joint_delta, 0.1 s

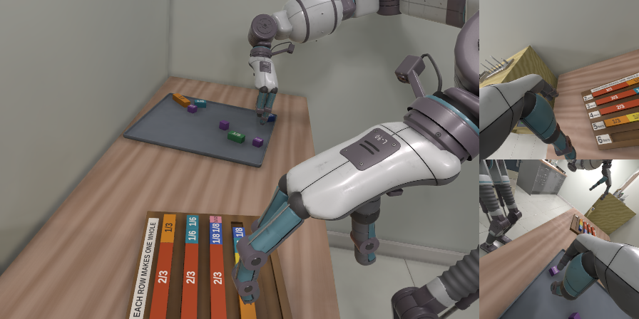R joints 88 88 -83 98 127 -65 -91, 522 -519 85, 1 3 -100, 8 100 3, 17, tips 21 32 153, 23 84 155, 8 54 93. L joints 83 57 -51 128 48 -96 66, 650 233 262, 0 0 -100, -98 -18 0, 119, tips 22 14 152, 30 -130 154, 6 -130 154. Torso joints 469. Base. Camera 799 489 543, -19 -84 -51, -98 15 13

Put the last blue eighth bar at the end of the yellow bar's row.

R489500509437501392369499t500500500i500500500m500500500 L500500500499500500500500
